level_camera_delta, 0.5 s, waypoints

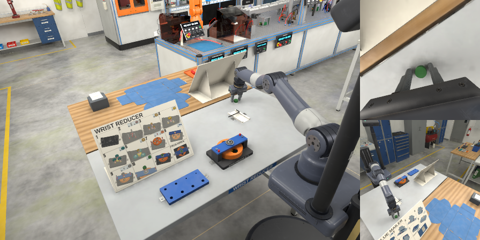R 318 817 1418, -6 97 24, 97 -1 25, 44. Base. Camera 834, -4 56 83, 100 8 0

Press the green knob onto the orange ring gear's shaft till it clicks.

R500500500499500499458
